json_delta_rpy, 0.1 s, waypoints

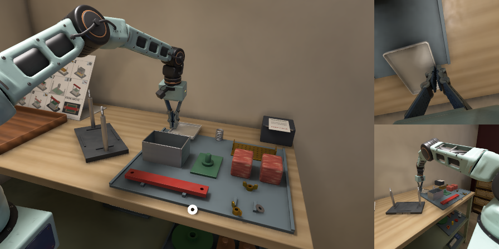R 723 -169 38, 15 -1 -99, 7 100 1, 2. Base. Camera -173 -371 440, 90 15 -40, 18 -98 5

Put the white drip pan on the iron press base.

{"arm": {"position": {"x": 0.0, "y": -0.1, "z": 5.0}, "grip": 0.00}, "base": {"forward": 0.4, "left": 0.2, "turn_left": 0.0}}
